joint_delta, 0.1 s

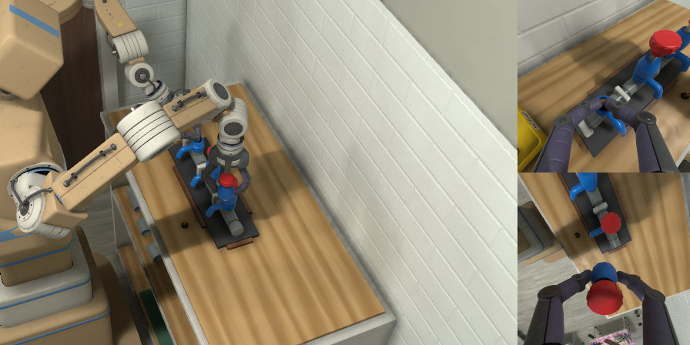R joints 143 12 -145 88 -50 50 -173, 452 -241 229, 0 0 -100, 89 -46 0, 31, tips 0 -24 145, 0 24 146. L joints 110 20 -115 110 -39 -24 -133, 490 46 126, 53 -41 -74, -61 -79 0, 1, tips 0 8 145, 0 -9 146. Torso joints 392. Base. Camera -41 -1224 1512, 34 58 -74, 91 -41 10

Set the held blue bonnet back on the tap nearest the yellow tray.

R500500500500500500500485t500538479i500448464 L500500500500500500500499t500499499i500501500 B500500500
